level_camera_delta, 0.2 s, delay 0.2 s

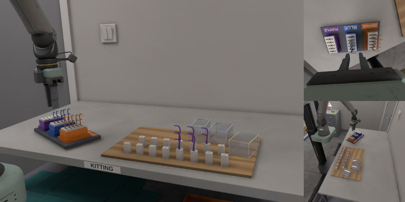R -344 233 1003, 1 100 -2, 66 -2 -75, 29. Base. Camera 359, -1 23 97, 100 5 0

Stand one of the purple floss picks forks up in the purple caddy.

R579475466500489500500
